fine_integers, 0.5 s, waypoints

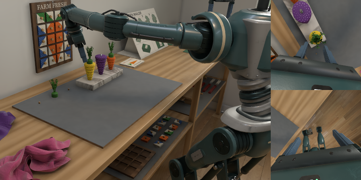R 396 -130 1143, 0 0 -100, 0 -100 0, 110. L 463 554 955, -1 -27 -96, -100 9 -1, 52. Base. Camera -727 862 1366, 82 -40 -42, -41 -91 6
39588,-13049,114280,-31402,6,11,11000,46282,55402,95484,19806,-21620,2860,5170,0,0,0

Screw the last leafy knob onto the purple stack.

39562,-13016,114296,-31407,6,6,11000,42690,63062,93661,27449,-12287,3930,5170,12,-13,3
